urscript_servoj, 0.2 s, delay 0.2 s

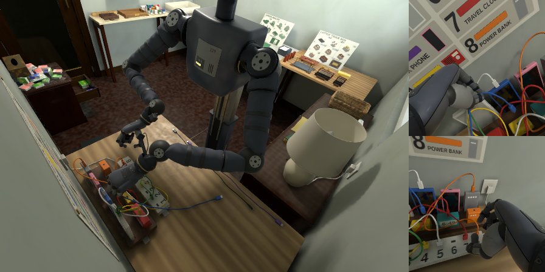R joints 37 33 -83 114 -12 -85 126, 481 -74 151, 38 31 -87, 81 -56 16, 15, tips 18 25 106, 17 68 108, 6 44 74, -10 40 66, -21 39 60. L joints 38 30 -54 95 8 -51 52, 634 100 201, 32 -13 -94, -93 15 -34, 0, tips 15 -38 125, 16 -54 126, 6 -45 63, -10 -43 56, -22 -42 51. Torso joints 886. Base. Camera 708 497 856, -56 -42 -72, -69 71 12
servoj([0.6534, 0.5799, -1.4547, 1.9931, -0.2171, -1.4810, 2.2036]) # right
rq_move(214) # right
set_thumb([0.018, 0.025, 0.106]) # right
set_index([0.017, 0.068, 0.108]) # right
set_middle([0.006, 0.044, 0.074]) # right
set_ring([-0.010, 0.040, 0.066]) # right
set_little([-0.021, 0.039, 0.060]) # right
servoj([0.6595, 0.5252, -0.9471, 1.6569, 0.1466, -0.8883, 0.9158]) # left
rq_move(255) # left
set_thumb([0.015, -0.038, 0.125]) # left
set_index([0.016, -0.054, 0.126]) # left
set_middle([0.006, -0.045, 0.063]) # left
set_ring([-0.010, -0.043, 0.056]) # left
set_little([-0.022, -0.042, 0.051]) # left
set_torso([0.886])
set_base([0.000, 0.000, 0.0000])

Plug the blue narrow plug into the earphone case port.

servoj([0.6540, 0.5799, -1.4543, 1.9945, -0.2161, -1.4823, 2.2028]) # right
rq_move(213) # right
set_thumb([0.017, 0.025, 0.106]) # right
set_little([-0.021, 0.039, 0.059]) # right
servoj([0.7063, 0.5685, -0.9216, 1.7667, 0.2278, -0.9920, 0.8881]) # left
set_thumb([0.016, -0.053, 0.120]) # left
set_index([0.019, -0.040, 0.121]) # left
set_middle([0.006, -0.044, 0.063]) # left
set_little([-0.021, -0.041, 0.051]) # left
set_base([0.000, 0.000, -0.0002])
